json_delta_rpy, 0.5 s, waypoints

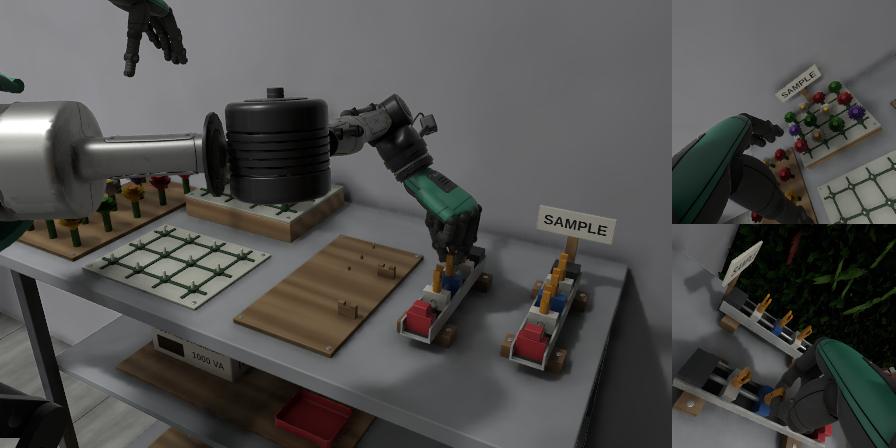R 519 -559 90, -2 -5 -100, -14 -99 5, 0, tips 15 35 123, 16 55 125, 6 45 62, -11 42 56, -22 42 51. L 494 -54 335, 0 0 -100, -100 0 0, 96, tips 15 12 123, 21 -106 124, 4 -106 125, -13 -107 122, -28 -104 102. Base. Camera -249 -764 514, 80 41 -43, 46 -89 -1

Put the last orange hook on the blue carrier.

{"right": {"position": {"x": 0.2, "y": -0.4, "z": 5.6}, "rotation": {"roll": 0.1, "pitch": 0.1, "yaw": 0.0}, "grip": 0.06, "thumb": {"thumb_x": -0.2, "thumb_y": -4.6, "thumb_z": 0.1}, "index": {"index_x": -1.1, "index_y": 4.5, "index_z": 0.2}, "middle": {"middle_x": 0.0, "middle_y": 0.0, "middle_z": -0.1}, "ring": {"ring_x": -0.2, "ring_y": 0.3, "ring_z": -0.3}, "little": {"little_x": 0.4, "little_y": 0.0, "little_z": -0.1}}, "left": {"position": {"x": 0.2, "y": -0.3, "z": 0.0}}, "base": {"forward": 0.0, "left": 0.2, "turn_left": 0.0}}
